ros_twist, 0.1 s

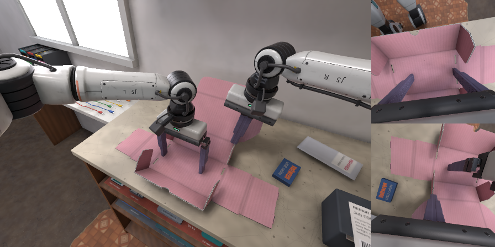R 564 -40 80, 9 13 -99, 26 95 15, 0. L 497 113 15, 1 0 -100, 28 96 0, 127. Base. Camera 150 19 470, 74 18 -64, 23 -97 0

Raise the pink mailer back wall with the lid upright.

right_twist: {linear: {x: -0.098, y: 0.031, z: 0.019}, angular: {x: -0.14, y: -0.31, z: -0.07}}
right_gripper: {position: 0.000}
left_twist: {linear: {x: 0.000, y: 0.000, z: 0.000}, angular: {x: 0.00, y: 0.00, z: 0.00}}
left_gripper: {position: 0.128}
cmd_vel: {linear: {x: 0.000, y: 0.000}, angular: {z: 0.00}}
